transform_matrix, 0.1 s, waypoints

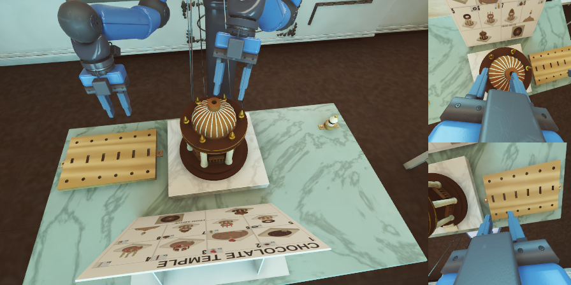R 473 -285 193, 21 4 -98, 17 -98 0, 36. L 476 18 280, 51 -13 -85, -22 -97 1, 50. Base. Camera 846 -6 635, -53 -2 -85, -4 100 1
right matrix: 0.963 0.174 0.205 0.473 0.170 -0.985 0.036 -0.285 0.209 0.000 -0.978 0.193; gripper: 0.036
left matrix: 0.828 -0.225 0.513 0.476 -0.184 -0.974 -0.130 0.018 0.529 0.013 -0.848 0.280; gripper: 0.050
base: 0.000 0.000 0.000

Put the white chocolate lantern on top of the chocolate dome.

right matrix: 0.962 0.172 0.212 0.472 0.169 -0.985 0.035 -0.284 0.215 0.002 -0.977 0.194
left matrix: 0.830 -0.215 0.514 0.463 -0.175 -0.977 -0.125 0.107 0.529 0.014 -0.848 0.250
base: 0.000 0.000 -0.001
